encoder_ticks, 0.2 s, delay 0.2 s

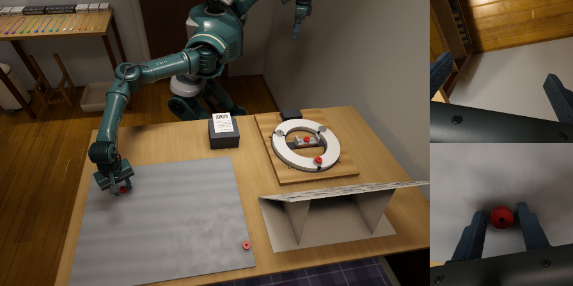R joints 85 137 -101 63 -80 78 -36, -105 -745 23, 0 0 -100, -63 -78 0, 39. L joints 126 40 -96 106 -59 99 -114, 389 150 266, 0 0 -100, 0 100 0, 110. Torso joints 259. Base. Camera 321 -1083 792, -16 63 -76, 96 27 1
3017,3607,895,2768,1138,2940,1636,39,3477,2505,952,3249,1373,3172,755,110,259,0,0,2048

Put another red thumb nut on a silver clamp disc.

3017,3607,895,2769,1138,2939,1638,0,3477,2505,952,3249,1373,3172,756,110,259,0,0,2048
